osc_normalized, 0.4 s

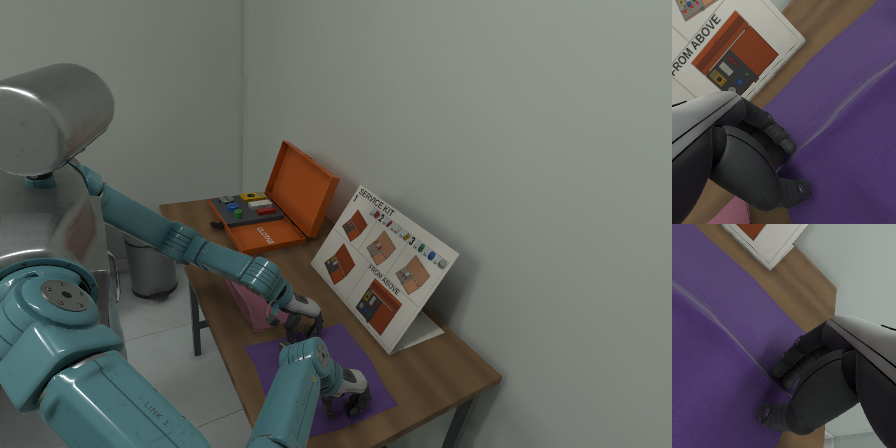R 519 -283 15, 0 0 -100, 100 -6 0, 30, tips 15 22 124, 21 68 125, 4 67 125. L 534 -67 15, 1 -1 -100, -100 6 -1, 31, tips 15 -22 124, 21 -69 125, 4 -68 125. Base. Camera 165 -702 730, 49 74 -47, 86 -50 12

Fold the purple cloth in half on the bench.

[0.000, 0.000, 0.000, 0.000, 0.000, 0.000, 0.65, -0.001, 0.019, 0.001, 0.000, -0.035, 0.000, 0.000, -0.037, 0.000, 0.000, 0.000, 0.000, 0.000, 0.000, 0.000, 0.62, -0.001, -0.025, 0.001, 0.000, 0.037, 0.001, 0.000, 0.030, 0.000, 0.000, 0.000, 0.000]
